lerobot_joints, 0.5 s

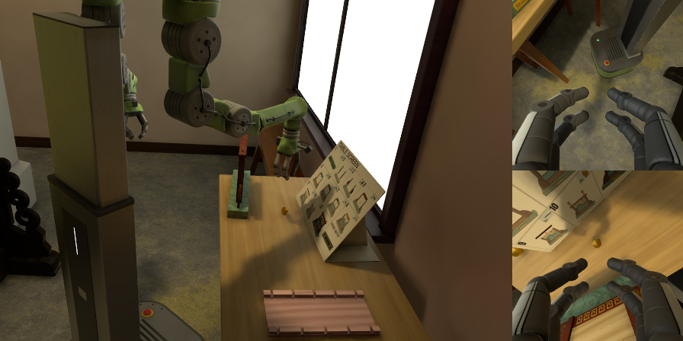R joints 3 -1 56 38 142 114 -49, 540 -216 172, -1 0 -100, -99 -14 1, 25, tips 18 -21 147, 18 21 146, -18 20 147, -18 -21 147. L joints 51 16 34 33 130 149 49, 352 464 158, -17 -49 -85, -94 34 -1, 24, tips 19 20 146, 18 -20 147, -18 -20 146, -18 20 147. Torso joints 846. Base. Camera -624 -1000 842, 71 56 -43, 65 -75 8
{"right_j1.pos": 2.5, "right_j2.pos": -1.3, "right_j3.pos": 55.8, "right_j4.pos": 38.3, "right_j5.pos": 142.4, "right_j6.pos": 114.2, "right_j7.pos": -48.5, "right_grip.pos": 20, "right_thumb_x.pos": 18.4, "right_thumb_y.pos": -20.6, "right_thumb_z.pos": 146.5, "right_index_x.pos": 18.4, "right_index_y.pos": 20.8, "right_index_z.pos": 146.2, "right_middle_x.pos": -18.4, "right_middle_y.pos": 20.4, "right_middle_z.pos": 146.5, "right_ring_x.pos": -18.4, "right_ring_y.pos": -21.0, "right_ring_z.pos": 146.6, "left_j1.pos": 51.1, "left_j2.pos": 16.2, "left_j3.pos": 34.3, "left_j4.pos": 33.4, "left_j5.pos": 129.5, "left_j6.pos": 149.5, "left_j7.pos": 49.1, "left_grip.pos": 19, "left_thumb_x.pos": 18.7, "left_thumb_y.pos": 19.9, "left_thumb_z.pos": 146.4, "left_index_x.pos": 18.4, "left_index_y.pos": -19.7, "left_index_z.pos": 146.8, "left_middle_x.pos": -18.4, "left_middle_y.pos": -19.6, "left_middle_z.pos": 146.4, "left_ring_x.pos": -18.4, "left_ring_y.pos": 19.6, "left_ring_z.pos": 146.5, "t1.pos": 846.1, "forward.pos": 0.0, "left.pos": 0.0, "turn_left.pos": 0.0}

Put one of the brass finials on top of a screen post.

{"right_j1.pos": 4.7, "right_j2.pos": 7.1, "right_j3.pos": 40.9, "right_j4.pos": 30.7, "right_j5.pos": 151.9, "right_j6.pos": 94.4, "right_j7.pos": -57.0, "right_grip.pos": 20, "right_thumb_x.pos": 18.4, "right_thumb_y.pos": -20.6, "right_thumb_z.pos": 146.6, "right_index_x.pos": 18.4, "right_index_y.pos": 21.2, "right_index_z.pos": 146.3, "right_middle_x.pos": -18.4, "right_middle_y.pos": 20.8, "right_middle_z.pos": 146.6, "right_ring_x.pos": -18.4, "right_ring_y.pos": -21.2, "right_ring_z.pos": 146.5, "left_j1.pos": 51.2, "left_j2.pos": 16.3, "left_j3.pos": 34.2, "left_j4.pos": 33.5, "left_j5.pos": 129.6, "left_j6.pos": 149.3, "left_j7.pos": 49.2, "left_grip.pos": 19, "left_thumb_x.pos": 19.0, "left_thumb_y.pos": 19.3, "left_thumb_z.pos": 146.8, "left_index_x.pos": 18.4, "left_index_y.pos": -19.8, "left_index_z.pos": 146.7, "left_middle_x.pos": -18.4, "left_middle_y.pos": -19.3, "left_middle_z.pos": 146.2, "left_ring_x.pos": -18.4, "left_ring_y.pos": 19.9, "left_ring_z.pos": 146.6, "t1.pos": 846.7, "forward.pos": 0.1, "left.pos": 0.1, "turn_left.pos": 0.0}
